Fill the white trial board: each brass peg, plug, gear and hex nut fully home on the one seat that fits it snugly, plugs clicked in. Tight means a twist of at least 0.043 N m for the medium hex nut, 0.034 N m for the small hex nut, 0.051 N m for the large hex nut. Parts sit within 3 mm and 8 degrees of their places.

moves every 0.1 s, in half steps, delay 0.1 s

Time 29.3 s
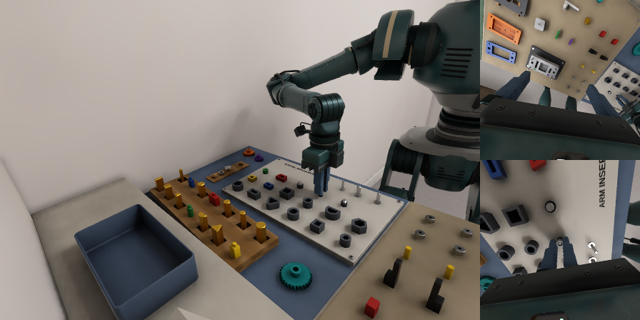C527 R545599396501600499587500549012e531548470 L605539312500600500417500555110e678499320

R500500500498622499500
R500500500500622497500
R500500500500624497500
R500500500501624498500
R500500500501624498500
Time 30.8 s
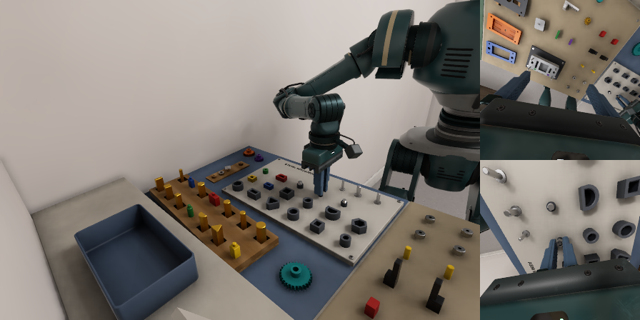C527 R545599396501600499423500437017e537559469 L605539312500600500417500555110e678499320

hold
hold
R501500498500500500500
hold
R500500500
hold
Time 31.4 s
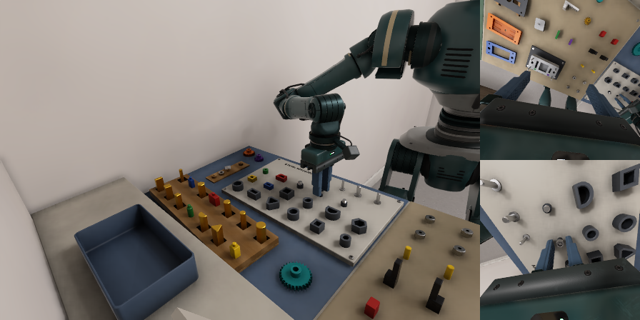C527 R545599396501600499420500440023e537559469 L605539312500600500417500555110e678499320

hold
R500500500500464500500
R500500500500426500500
R500500500500400500500
R500500500500386500500
R498500499499380502500
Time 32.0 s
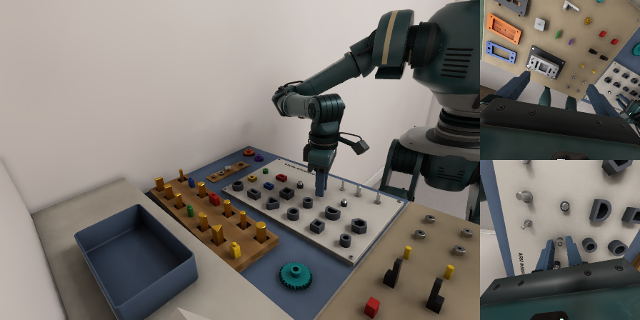C527 R545599396501600499474500403023e535556469 L605539312500600500417500555110e678499320

R500500500499378502500
R500500500499378502500
R500500500499376502500
R500500500500376500500
R500500500502378501500
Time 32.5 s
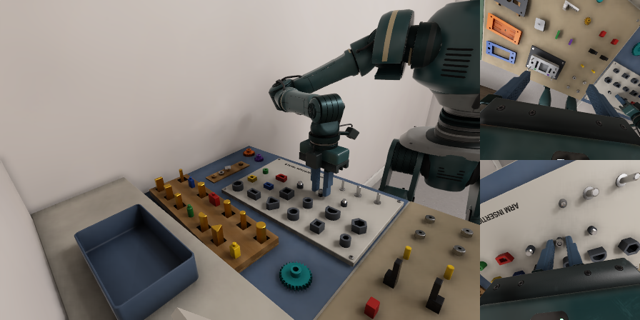C527 R545599396501600499575498434023e533551470 L605539312500600500417500556110e678499320

R500500500499376502500
R500500500499376502500
R500500500499376502500
R500500500500378500500
R500500500500378500500
